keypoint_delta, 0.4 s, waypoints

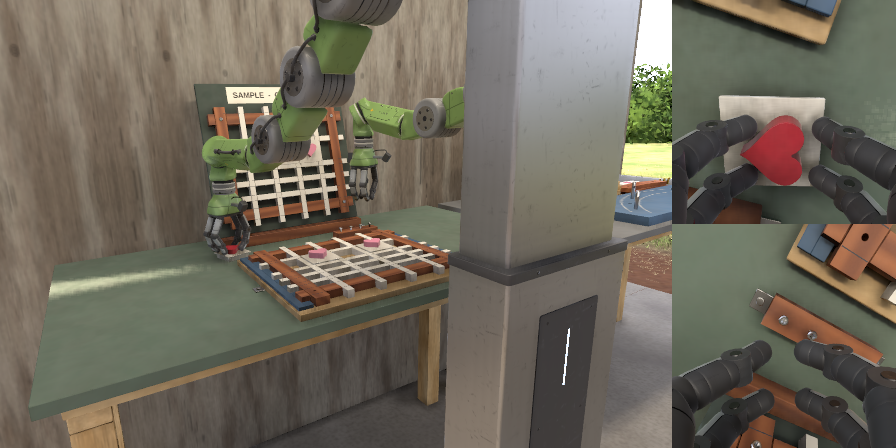R 81 245 1367, -1 100 0, -50 -1 -86, 14, tips 19 -15 147, 18 15 147, -18 15 147, -18 -15 147. L -303 337 1151, 0 100 0, -69 0 -72, 35, tips 19 25 146, 18 -26 147, -18 -26 147, -18 26 147. Base. Camera 1210, -1 24 97, 100 3 0

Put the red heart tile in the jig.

R500500500502500504498500496t500500500i500500500m500500500r500500500 L500501500511501513488500489t500491500i500510500m500508500r500490500 B500500500
